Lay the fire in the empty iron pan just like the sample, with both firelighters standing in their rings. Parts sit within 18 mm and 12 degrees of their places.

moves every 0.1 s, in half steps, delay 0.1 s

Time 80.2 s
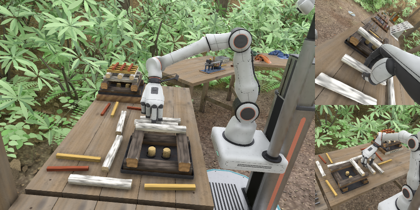C525 R507634495500600500497500400021t521545676i533587678m508587677r486558584l470558576e597533513

R504418451i499490497r500501497l500501497
R504426436500502500500
R507436423r499502498l500501498
R508448415
R507460410
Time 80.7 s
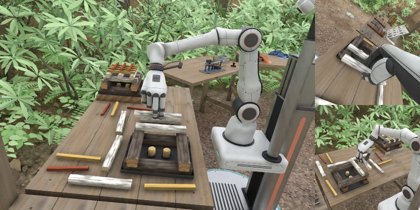C525 R508616481500600500496500400021t521545676i533587678m508587677r486559581l469559573e605530510

R506472406r500502499
R507482401497502500500
R507492407
R508504413499502502500
R507518425
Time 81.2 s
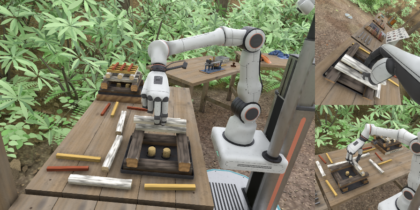C525 R510609453500600501495501400021t521545676i533587678m508587677r486561580l469560572e606530506

R505532447
R503538469
R502538488
R500530500
R501522506
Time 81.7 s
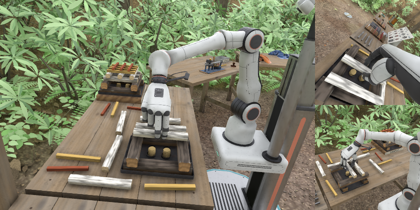C525 R511618442500600501495501400021t521545676i533587678m508587677r486561580l469560572e604531503

R500512503
hold
hold
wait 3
R502498504
hold
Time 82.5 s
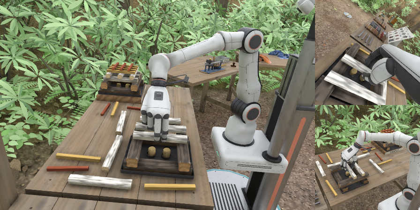C525 R511621442500600500495500400021t521545676i533587678m508587677r486561580l469560572e603531503

hold
hold
R502502501t501510497i499495498m500495498
Rt501500500i500499500m500499500
Rt500499500i500501500m500501500
R502494501t500499500i500502500m500502500
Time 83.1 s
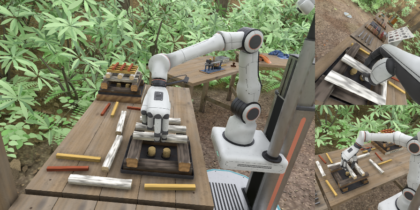C525 R511621442500600500495500400023t521544676i533588678m509588678r486561580l469560572e603531503

R502478501t500499500i500503500m500503500
R497462500t500498500i500503500m500503500
R482452487t500494500i500506500m500506500r500497504l501497503
R463454469m500506500r500498504l500498504
R445472454i500504500r500497509l501497508
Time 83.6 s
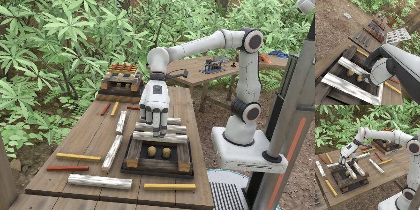C525 R508613440500600500495500400034t521539676i533594678m509594678r486559582l469558574e603531503

R432494444r500499506l500499505
R426512441
R428518440r500500503l501500502
R428524440l501500502
R429528441r500500503l501500502
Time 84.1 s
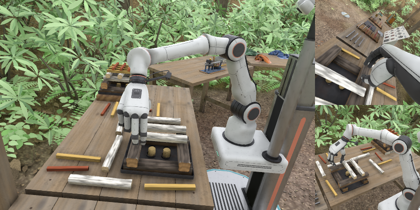C525 R491613426501600501495501400038t521537676i533596678m509597678r486558589l469556581e584539495

R428530443r500500503l500500503
R430532444497502503500r500499502
R432536444l501499502
R434538445
R438536449
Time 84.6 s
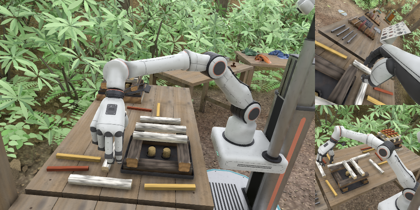C525 R470622409501600501494501400039t521537676i533596678m509597678r486557594l470555585e563556484

R448534457
R462530468
R473526480
R485514490
hold
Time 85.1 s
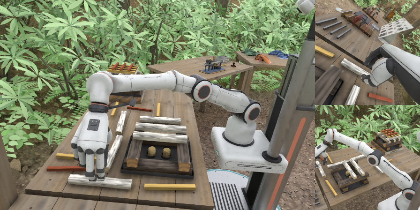C525 R459631399500600501494501400039t521537676i533596678m509597678r486557594l470555585e549580475

hold
hold
R502518504
R502534504
R503538503
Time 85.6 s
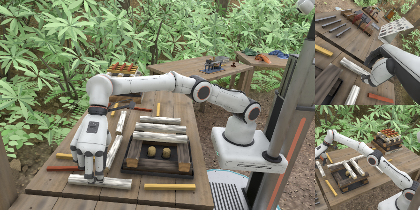C525 R459634399500600500494500400039t521537676i533596678m509597678r486557594l470555585e549581475

R502532501
R502524501
R502518501
R503508503
hold
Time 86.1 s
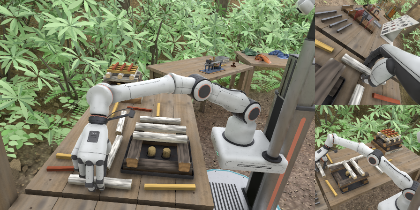C525 R459641399500600500494500400039t521537676i533596678m509597678r486557594l470555585e550580475

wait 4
R503496500
hold
hold
hold
Rt500505500i500495500m500495500
Rt500510500i500489500m500489500
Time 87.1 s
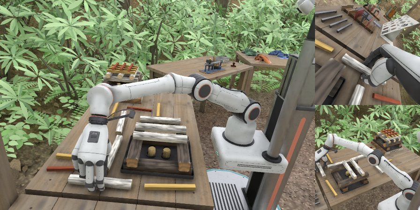C525 R459642399500600500494500400039t521537676i533596678m509597678r486557594l470555585e550579475

Rt501504500i500498500m500498500l500500499
Rt500499500i500499500m500499500l500501500
Rt500501500i500498500m500498500
Rt501511497i499492498m500492498r500501497l500501498
Rt502519494i499489497m500490496r500500496l501500496
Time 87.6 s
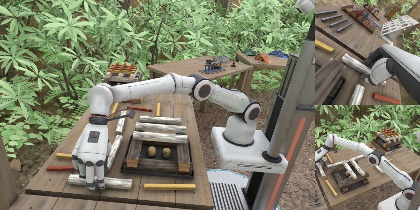C525 R459642399500600500494500400027t521542676i533590678m509590678r486557593l470556585e550579475

Rt502521494i499490497m500491496r500500496l501501496
R503486503i499490497m500491496r500500496l501501496
R503468503r500500496l501501497
R505446504r500501496l500501497
R511428506r500501496l500501497
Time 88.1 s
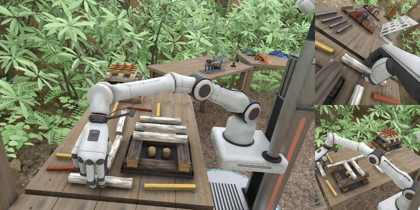C525 R459640399500600500494500400021t522546676i534587678m509587677r486557588l470557579e550579476

R525422513
R545426521r499501496l500501497
R559438529
R570450535r499501497l500501497
R579460540r500502498
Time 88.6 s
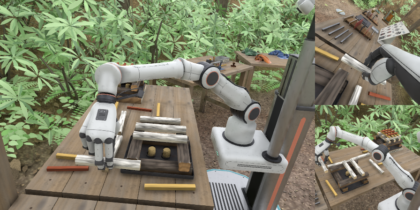C525 R467621403499600500494500400021t522546676i534587678m509587677r486558581l469559574e558564480

R586468543
R589474543
R591480544
R591486544
R585494542
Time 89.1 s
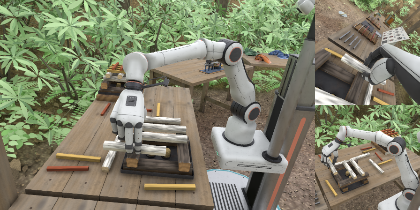C525 R487614413499600500494499400021t522546676i534587678m509587677r486560579l469560572e581541490

R577500538
R564508532
R549516525
R528524513
R511526506
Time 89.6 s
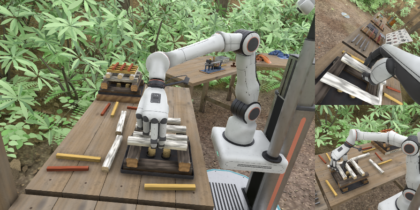C525 R508615423499600500494500400021t522546676i534587678m509587677r486560579l469560572e598533498

R502522501
R502514501
R502506501
hold
hold
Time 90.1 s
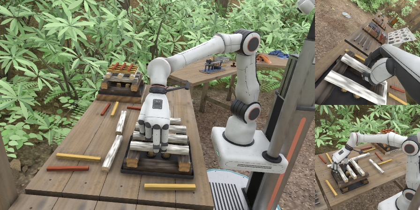C525 R509621424500600500494500400021t522546676i534587678m509587677r486560579l469560572e598533498

Rt502518495m499491497r499501500
R502500501t501509498i499495499m499496499r500501500
R502502501t500499500i500501500m501500500r500499500
R502500501m500501500r500499500
R502494501t500499500i500502500m500502500
R503476503t500499500i500502500m500502500
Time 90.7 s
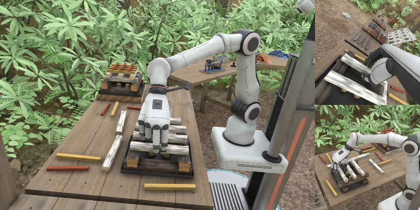C525 R509621423500600500494500400024t522543676i534589678m510589678r486560580l469560572e598533498

R502458507t500497500i500503500m500503500
R504450527t500494500i500506500m500506500r500498503l500499502
R506454552m500506500r500498509l501497507
R510470579498498499500i500504500r500499507l500498505
R511484600r500499504l501498508
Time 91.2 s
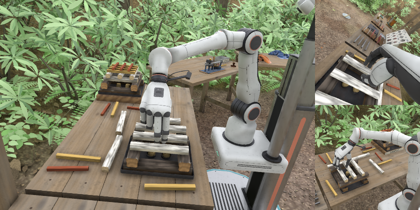C525 R510612429499600500494500400036t521538676i534595678m509595678r486558584l469558575e602532500

R510494607r500500503
R513498607m499500500l501498504
R513502607503498500500t500499500r500500503l501500502
R511504608r500500503
R511508608r500500503
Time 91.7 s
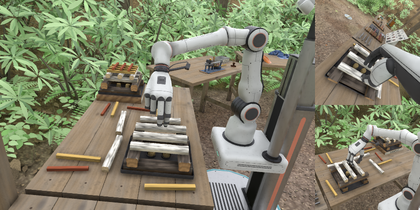C525 R513610459499600499496499400039t521537676i534597678m509597678r486557591l470555584e610530507

R510510607503498497500
R511514608
R513518607
R513520607r500500501
R511524605
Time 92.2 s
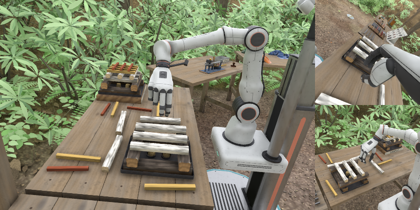C525 R516613488499600498496498400039t521536676i534597678m509597678r486557593l470556584e612529510

R510534604503498497500
R511542600
R511548584503498500500
R507552566
R505550541
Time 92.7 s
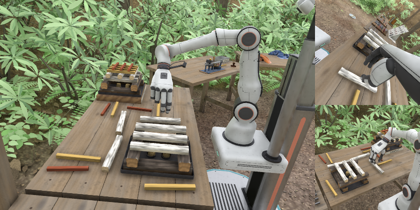C525 R518624513499600498498498400039t521536676i534597678m509597678r486557594l470556584e608530514

R505544522
R504524508
hold
hold
hold
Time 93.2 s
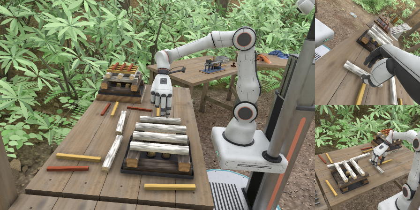C525 R518631517500600499498499400039t521536676i534597678m509597678r486557594l470556584e604531516

hold
R500500500
R500502500
hold
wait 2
R501516498
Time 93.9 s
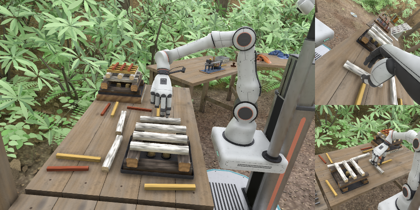C525 R518631517500600500498500400039t521536676i534597678m509597678r486557594l470556584e604531516

R501534498
R503542500
R502536501500500500500
R502528501
R502520501
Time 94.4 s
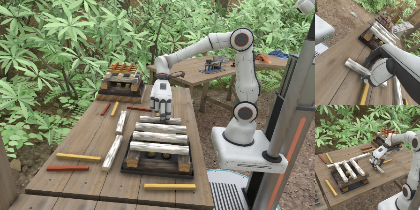C525 R518638517500600500498500400039t521536676i534597678m509597678r486557594l470556584e601532517

hold
hold
R501498498
hold
hold
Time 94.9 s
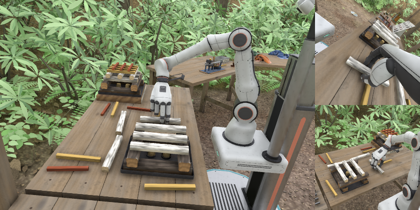C525 R518642517500600500498500400039t521536676i534597678m509597678r486557594l470556584e600532518

hold
Rt500504500i500495500m500495500
Rt500510500i500489500m500489500
Rt500502500i499499500m500499500
Rt501509498i499497499m500497498r500500497l500500498
Rt500498500i500496500m500497500r499500500l500500501
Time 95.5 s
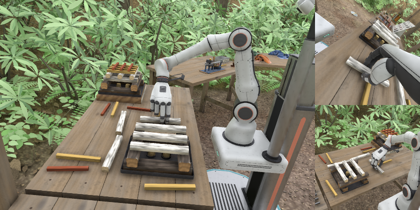C525 R518642517500600500498500400028t521542676i533591678m509591678r486557594l470556584e600532518

Rt500505499i500495499m500495499r500500499l500500499
Rt501513497i499493498m500493498r500501497l500501497
Rt502521494i498492498m500492497r500500496l501501496
R500488500i499492498r500500496l501501496
R500468497t502520494i499490497m499491497r500500496l501501497
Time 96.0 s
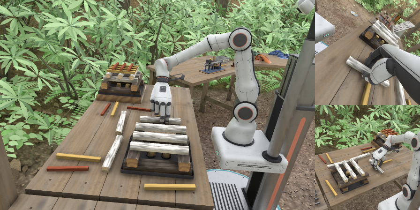C525 R518642517500600500498500400021t522546675i533588678m509588677r486557589l470557580e600532518

R494448485500508500500m499490496r500501496l500501497
R488434464500520500500r500501496l500501497
R482434446500528500500r500501496l500501497
R483438433500534500500
R484444429500538500500r499501497l500501497
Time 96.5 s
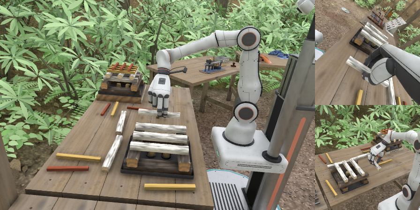C525 R515627508500600500482500402021t522546676i534587678m508587677r486558583l470559575e607530514

R486450429499540502500
R489456431499538502500r499502498
R492458431499538502500
R497462432500538503500
R501464430500540503500r500502499l500500499
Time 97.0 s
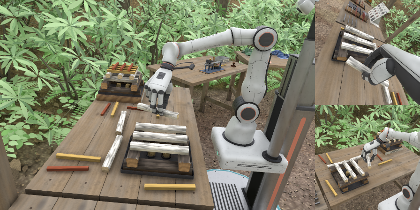C525 R512615489501600500449501414021t522546676i534587678m508587677r486560580l469559573e622529509

R504466430500540503500
R505470434497538503500
R510472435499536502500
R512476435500536503500
R514476436500536503500
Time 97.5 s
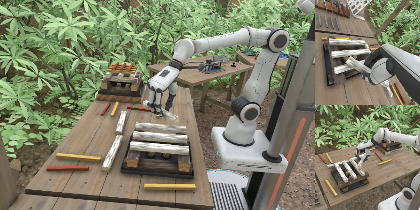C525 R513608473501600500424501435021t522546676i534587678m508587677r486561579l469559572e635530510

R516478440500536503500
R520480441499536502500
R522486443499534502500
R526488441500534500500
R528490438500536500500
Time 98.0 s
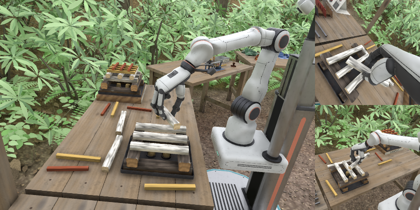C525 R518603454500600500406500467021t522546676i534587678m508587677r486562579l469559572e640531517

R530494439500536500500
R533502442500536500500
R532514449500532500500
R526528459500526500500
R521540471500518500500
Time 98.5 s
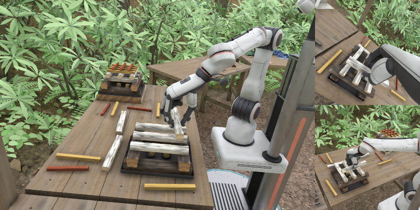C525 R527604438499600500400499499021t522546676i534587678m508587677r486562579l469559572e633530519

R512542486500510497500
R505538497
R500528503
R500518503
hold
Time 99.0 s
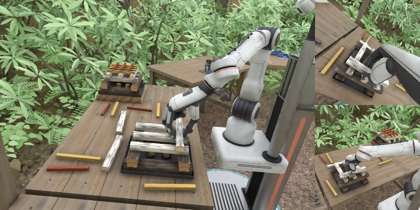C525 R529613435500600500400500506021t522546676i534587678m508587677r486562579l469559572e628529515

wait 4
R500500503
R499500504
hold
hold
hold
R500502500t501510498i499495499m500495498
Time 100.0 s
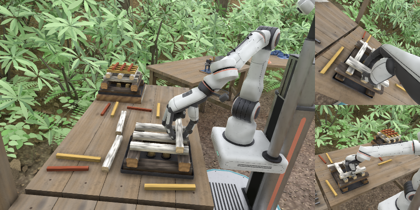C525 R529614436500600500400500505021t522546676i534587678m508587677r486562579l469559572e628529515

Rt501500500i500499500m500499500
Rt500499500i500501500m500501500
R500496503t500499500i500502500m500502500
R500478503t500499500i500503500m500503500
R498458506t500498500i500503500m500503500
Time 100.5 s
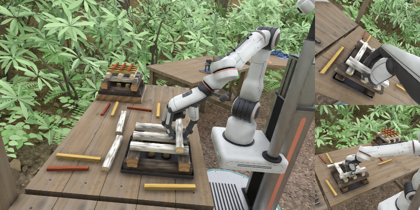C525 R529614436500600500400500505025t522543676i534589678m509589677r486562579l469559572e628529515

R481450523t500494500i500506500m500506500r500497504l501498504
R460456545500498500500t500495500m500506500r500498504
R441474565i500504500r500497509l501497508
R430490575499498502500t500499500r500499506l500499505
R428502578499498502500l500499503
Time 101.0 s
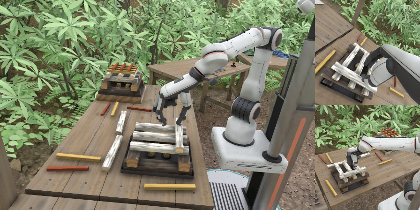C525 R519604446501600500400501504037t522537676i534596678m509596677r486558587l469556579e631529516

R428508578r500500503l501500502
R428516578t500499500r500500503l501500502
R429520576500498503500r500500503l501500502
R429522576r500500503l500500503
R429524576500498503500r500499502
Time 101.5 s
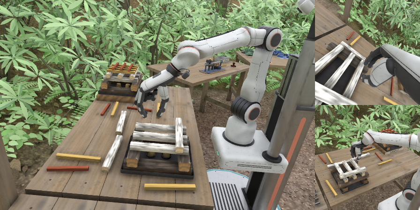C525 R499608466501600499400501502039t521537676i534596678m509597678r486558592l469556582e627529511

R432526576l501500502
R430530577
R431532573500498503500
R431534573
R431538573
